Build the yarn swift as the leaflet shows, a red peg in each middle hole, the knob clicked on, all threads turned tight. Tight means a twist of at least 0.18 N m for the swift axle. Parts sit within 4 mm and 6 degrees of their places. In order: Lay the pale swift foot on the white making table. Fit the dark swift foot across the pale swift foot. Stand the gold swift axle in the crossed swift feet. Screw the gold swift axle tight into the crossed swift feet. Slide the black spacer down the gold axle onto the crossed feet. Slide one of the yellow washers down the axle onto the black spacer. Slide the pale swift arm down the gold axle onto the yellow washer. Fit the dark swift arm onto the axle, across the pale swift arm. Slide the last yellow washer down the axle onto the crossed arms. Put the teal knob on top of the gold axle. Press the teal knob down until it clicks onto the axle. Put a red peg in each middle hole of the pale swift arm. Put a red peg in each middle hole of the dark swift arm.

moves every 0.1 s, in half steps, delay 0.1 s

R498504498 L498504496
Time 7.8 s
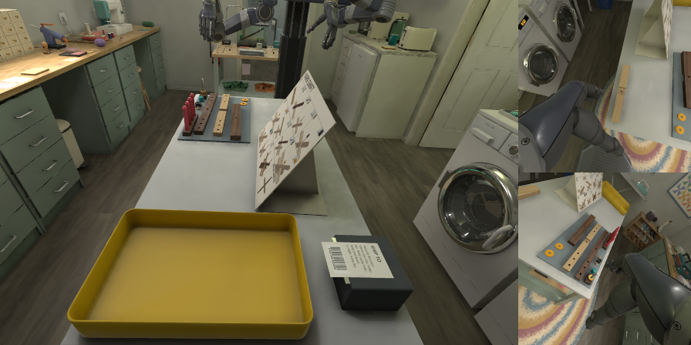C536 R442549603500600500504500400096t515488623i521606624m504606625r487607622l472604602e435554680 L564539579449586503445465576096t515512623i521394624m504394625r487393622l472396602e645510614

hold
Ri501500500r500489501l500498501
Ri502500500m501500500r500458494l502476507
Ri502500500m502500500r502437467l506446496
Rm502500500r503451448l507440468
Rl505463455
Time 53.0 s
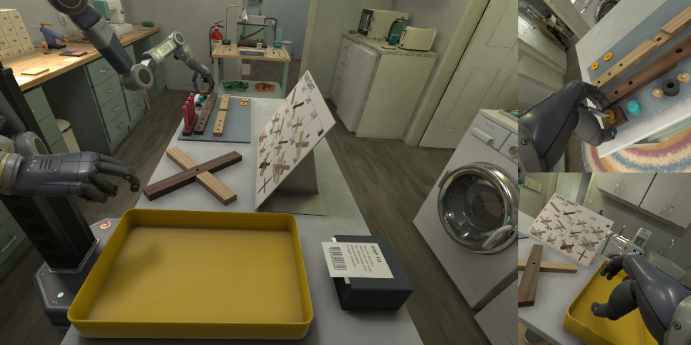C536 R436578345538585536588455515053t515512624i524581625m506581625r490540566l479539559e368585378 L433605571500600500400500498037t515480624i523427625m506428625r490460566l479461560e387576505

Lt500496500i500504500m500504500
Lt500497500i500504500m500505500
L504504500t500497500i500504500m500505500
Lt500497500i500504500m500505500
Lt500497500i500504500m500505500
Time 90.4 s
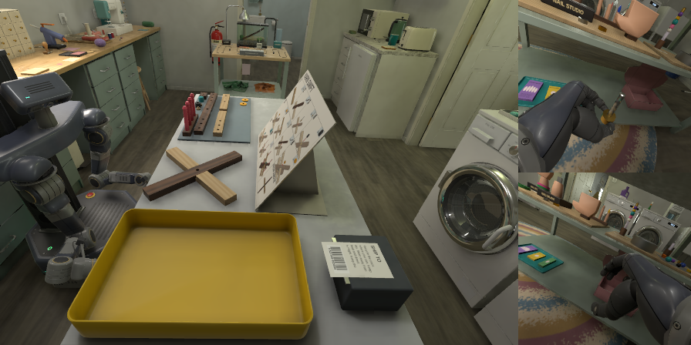C536 R391722401537585537588455516053t515512624i524581625m506581625r490540566l479539559e320730433 L397731476518553417402501480013t514473624i515436625m507455563r490458556l478458550e291728536

hold
hold
hold
L500502502
R500496502 L500496502e495494495
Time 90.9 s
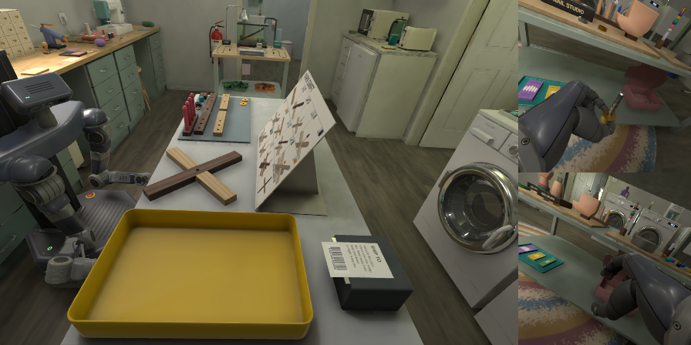C536 R391722401537585537588455516053t515512624i524581625m506581625r490540566l479539559e320730433 L397731476518553417402501480012t515473624i515436625m507455563r490457556l478458550e291728536

R500490502e502486500 L502490502e495486495
R500482500e502480500 L502484502e498478498
R502478502e502474498 L500478502e496474500
R502470502e502468498 L500472502e496468500
R500464502e502462500 L500466502e496462500
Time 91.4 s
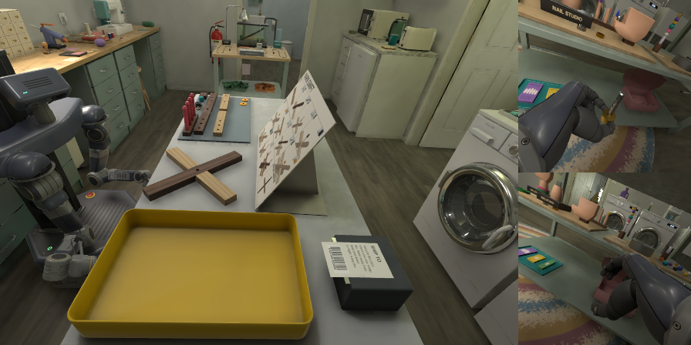C536 R391716401537585537588455516053t515512624i524581625m506581625r490540566l479539559e321724433 L397725476518553417402501480012t515473624i515436625m507455563r490457556l478458550e291722535

R500458500e504458500 L502460502e498458500
R500454500e506456497 L502454502e500458500
R502452502e508456497 L500452502e500458502
R502456502e506458497 L500456502e498458502
R500458502e504458498 L500458502e498458500
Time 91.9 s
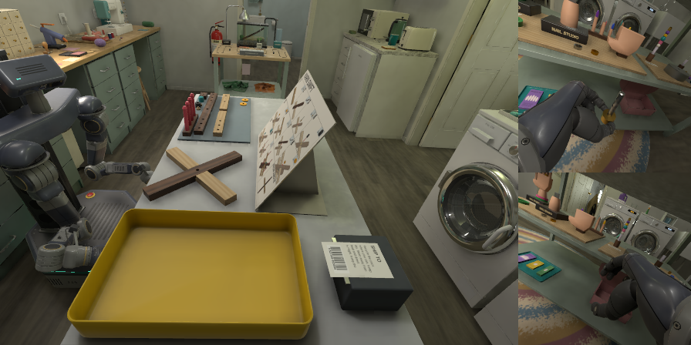C536 R391703401537585537588455516053t515512624i524581625m506581625r490540566l479539559e321712433 L397712476518553417402502480012t515473624i515436625m507455563r490457556l478458550e291710535

R500460502e504458500 L500462502e496458500
R502462502e504458500 L500462504e496458500
R502462502e502458498 L500462504e496458500
R500460502e502458498 L502462502e496458500
R500462500e502458498 L502464502e496458500
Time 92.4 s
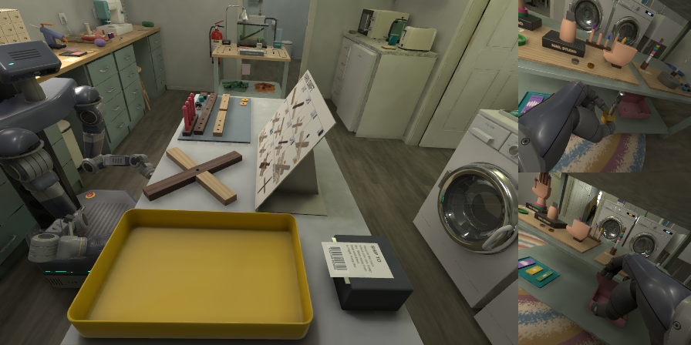C536 R391692401537585537588455516053t515512624i524581625m506581625r490540566l479539559e321701433 L397700476518553417402501480012t515473624i515436625m507455563r490457556l478458550e291699535

R502462502e504458498 L500462502e496458500
R502462502e504458500 L500462502e496458500
R500460502e504458498 L500462502e496458500
R500462502e504458498 L502462502e496458500
R502462502e502458498 L502462504e496458500
